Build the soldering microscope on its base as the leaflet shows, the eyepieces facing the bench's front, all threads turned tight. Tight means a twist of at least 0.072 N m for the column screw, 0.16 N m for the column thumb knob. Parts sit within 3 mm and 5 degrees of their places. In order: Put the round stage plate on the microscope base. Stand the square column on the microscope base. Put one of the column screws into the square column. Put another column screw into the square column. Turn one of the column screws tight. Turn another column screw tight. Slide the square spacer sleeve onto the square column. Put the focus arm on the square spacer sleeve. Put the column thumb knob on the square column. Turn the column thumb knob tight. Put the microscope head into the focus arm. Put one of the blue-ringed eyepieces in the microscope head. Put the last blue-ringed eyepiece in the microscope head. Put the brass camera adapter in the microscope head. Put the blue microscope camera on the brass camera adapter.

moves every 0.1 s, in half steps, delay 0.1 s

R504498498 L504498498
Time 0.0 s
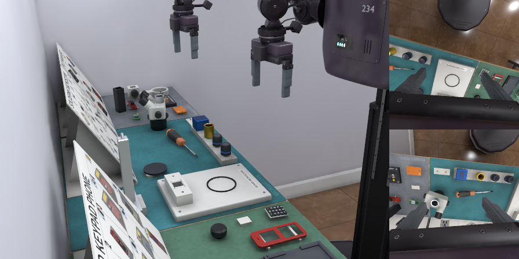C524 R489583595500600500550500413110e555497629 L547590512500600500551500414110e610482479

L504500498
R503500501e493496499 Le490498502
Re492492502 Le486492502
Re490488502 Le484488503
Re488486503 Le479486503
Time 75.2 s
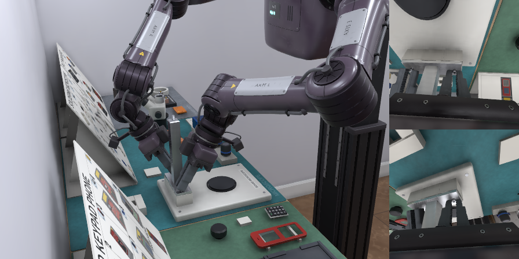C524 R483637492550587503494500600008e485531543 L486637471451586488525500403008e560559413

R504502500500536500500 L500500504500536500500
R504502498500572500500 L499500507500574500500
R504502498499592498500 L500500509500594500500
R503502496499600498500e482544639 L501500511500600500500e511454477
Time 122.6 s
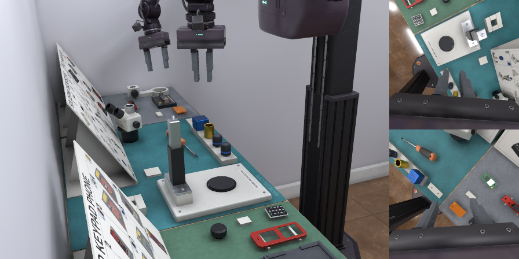C524 R461604630511595470411523540062e505523703 L503578498501600500401500515020e572494475

R482520555507516501500
R474530575509522500500
R469536588511528499500
R467538593513530498500
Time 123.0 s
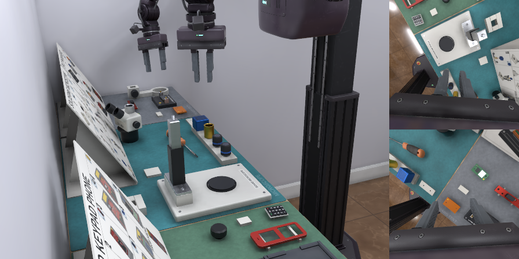C524 R457608641508596473416521551062e507523705 L503578498501600500401500515020e572494475

R466536591513530500500
R467536593513528500500
R467536593513528500500
R467536593513530500500
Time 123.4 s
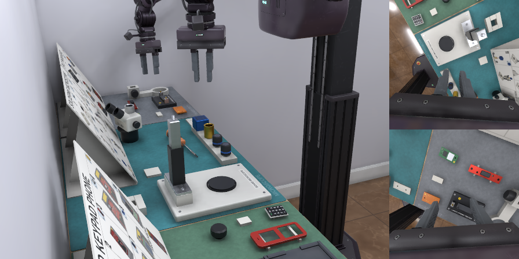C524 R449617662504598481430516570062e509525706 L503578498501600500401500515020e572494475

R466536591513530500500
R467536593513528500500e480502481
R468534591513528500500
R467534589514528502500
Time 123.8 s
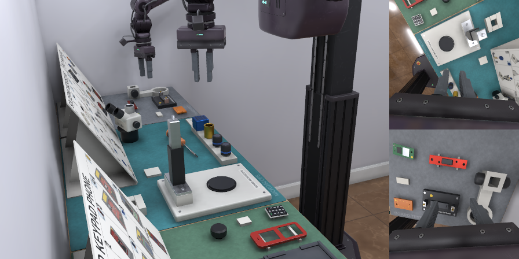C524 R441626683501600490448509585062e507527704 L503578498500600500401500515020e572494475

R471538583513526500500
R482540555509518500500
R493538523505508502500
R501522506
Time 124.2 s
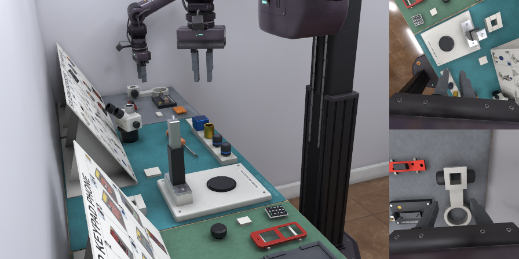C524 R434635700500600499465501594062e501531698 L503578498501600500401500515020e572494475

hold
hold
R504498498
hold
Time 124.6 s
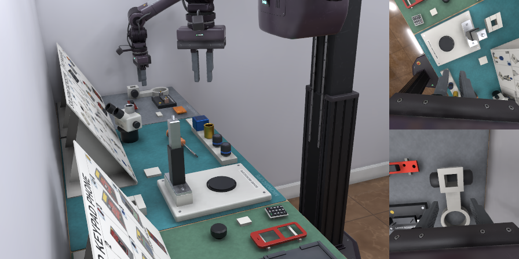C524 R434638701500600500466500594062e500532697 L503578498501600500401500515020e572494475

hold
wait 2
R504496498
hold
R503496496
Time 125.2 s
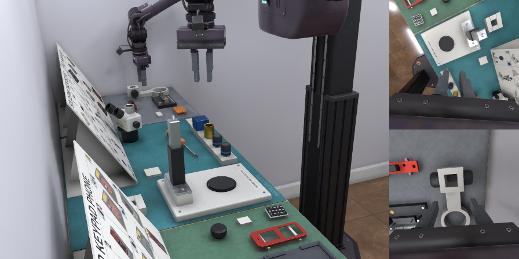C524 R434638701500600500466500594062e500532697 L503578498501600500401500515020e572494475

hold
hold
hold
R504514498500502500500
R504532498
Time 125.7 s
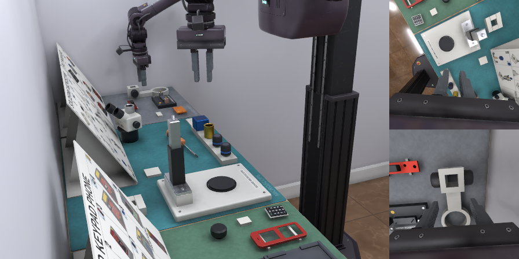C524 R434638701500600500466500594062e500532697 L503578498501600500401500515020e572494475

R504542498
R501546497500500500500
R504542498
R504530498
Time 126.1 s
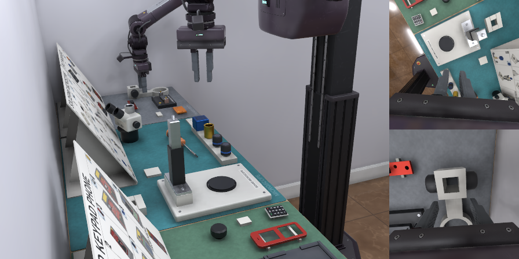C524 R434647700500600500467500594062e497538693 L503578498501600500401500515020e572494475

R502514499
hold
hold
R504496498500502500460
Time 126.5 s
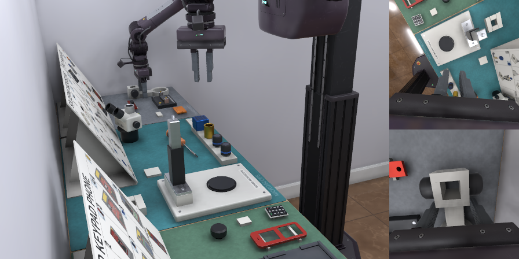C524 R434652700500600500467500594062e496541690 L503578498501600500401500515020e572494475

R504498498500502500460
R504498498500500500460
hold
hold
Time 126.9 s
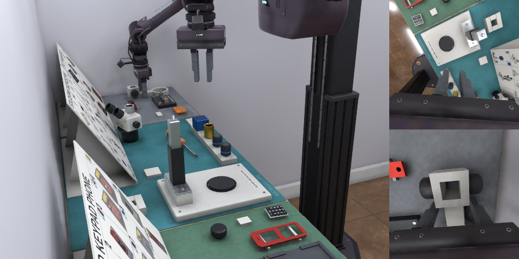C524 R434652700500600500467500594060e496541690 L503578498501600500401500515020e572494475

R504496498501500502460
R504496498501500502462
R504496498500500500500
hold
hold
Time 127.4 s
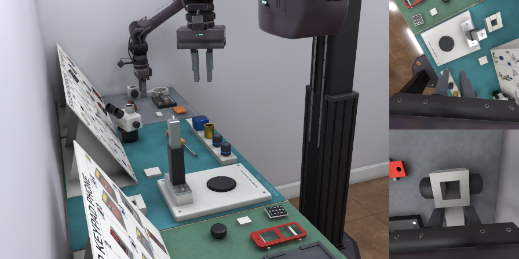C524 R434652700500600500467500594036e497541690 L503578498501600500401500515020e572494475

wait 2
R504470498
R506444493
R515426471
R526416448
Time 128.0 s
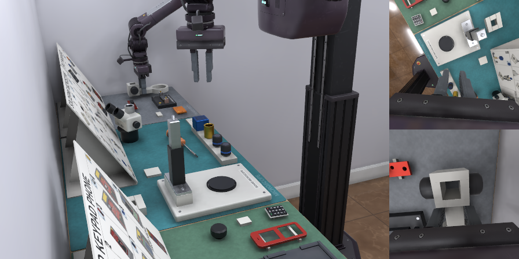C524 R434646700500600500467500594036e498537694 L503578498501600500401501515020e572494475

R531412434
R533418429
R534420426
R532420427
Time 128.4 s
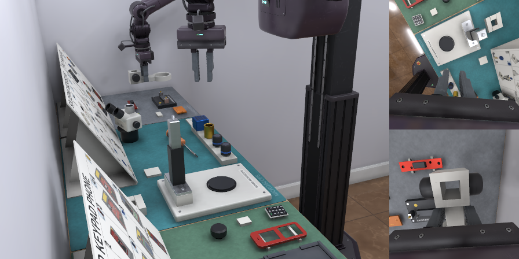C524 R440629687500600500467500594036e506528703 L503578498501600500401500515020e572494475

R532422427
R533424429
R527434441
R521450455e493482494
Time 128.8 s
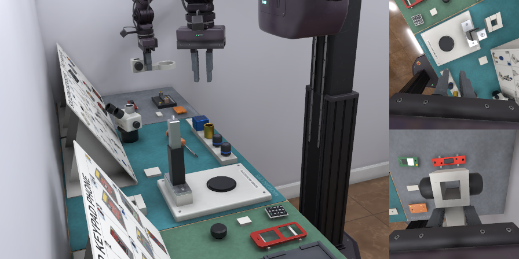C524 R446612671500600500467500594036e509524706 L503578498501600500401501515020e572494475

R512472474e492484493
hold
hold
hold
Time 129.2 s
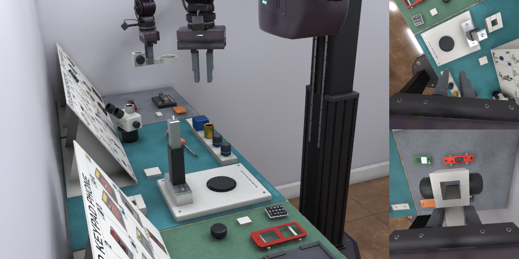C524 R449606665500600500467500594036e508522706 L503578498501600500401501515020e572494475

R504496498
hold
B500502500
B501507500
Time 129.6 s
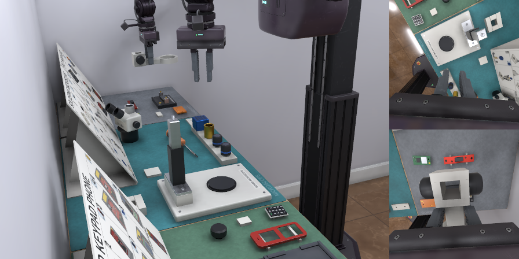C524 R449606665500600500467500594036e508522706 L503578498501600500401501515020e572494475

B503515500
B504524500
B505531500
B506538501
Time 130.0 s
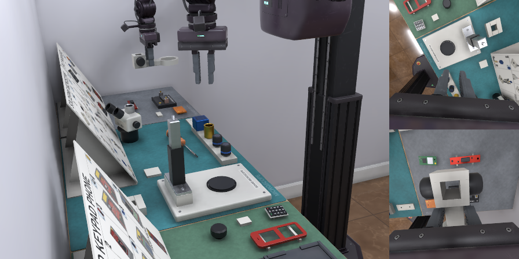C524 R450606658501600500467501595036e509522699 L504578491501600500401501516020e573494469

B507545501
B508550500
B509555500
B509559500
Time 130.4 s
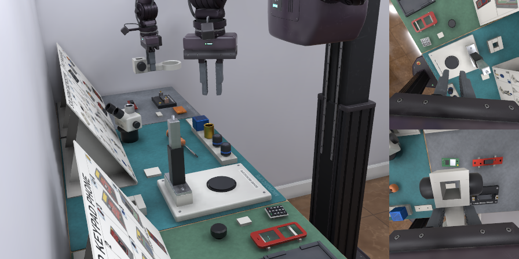C524 R454606637500600500467500594036e513522680 L508578470501600500401500515020e577494449

B509562500
B510565501
B511567501
B511566500
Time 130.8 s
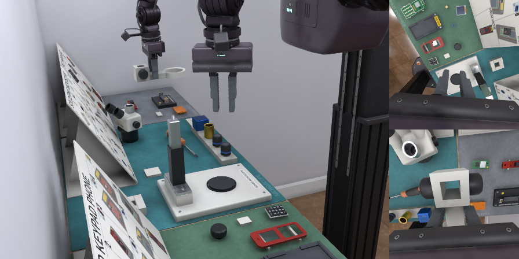C524 R459606608500600500467500594036e518522652 L514578441501600500401501515020e582494422

B510566500
B510564500
B510561500
B509558501
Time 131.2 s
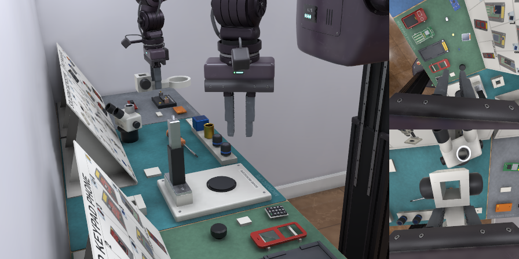C524 R465606579500600500467500594036e523522623 L519578412501600501401500515020e588494393

B508554501
B508549500
B507543500
B506537500
